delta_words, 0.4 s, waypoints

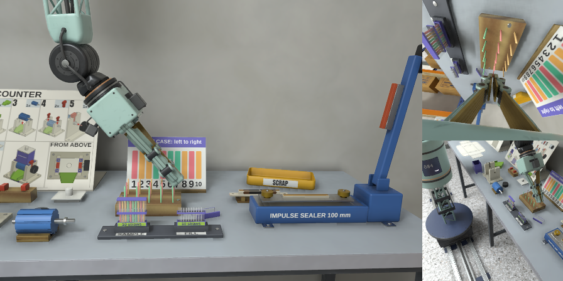R -84 247 823, 64 77 5, -8 0 100, 3. Camera 332, 1 19 98, 100 -3 0

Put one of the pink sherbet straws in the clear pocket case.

R right 2 up 61 near 15 open 1
